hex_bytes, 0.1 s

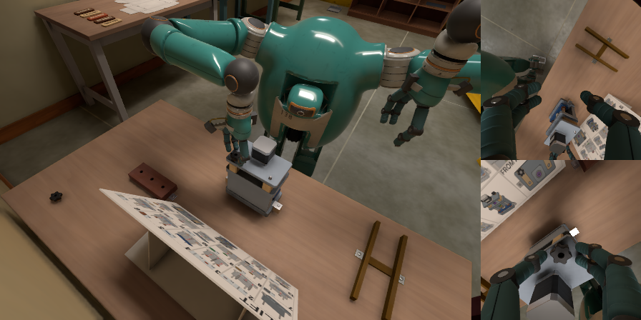R 16 486 443, 0 100 0, -38 0 92, 42, tips 0 -30 146, 12 30 147, -12 30 147. L 384 350 419, -1 100 0, -13 0 -99, 60, tips 0 39 145, 12 -38 146, -12 -38 146. Base. Camera 682, 4 75 66, 100 -6 0

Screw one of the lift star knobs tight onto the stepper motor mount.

7FA7FA809804805576B4A8007BD81A80081780D80081780D800800800800800800875800800800800800800800800800800800800
